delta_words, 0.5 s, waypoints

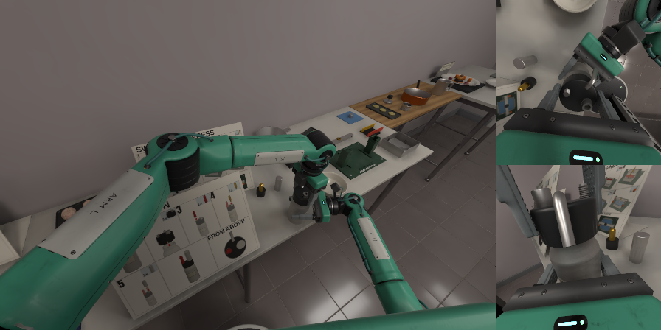R 172 637 421, -99 15 6, 6 -1 100, 69. L 193 551 420, 0 100 0, 46 0 -89, 69. Base. Camera 706, 0 70 71, 100 0 0

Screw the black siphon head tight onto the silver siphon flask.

R right 1 tipaway 0 close 11 L left 1 away 1 cw 60 tipleft 1 close 11 B500500500
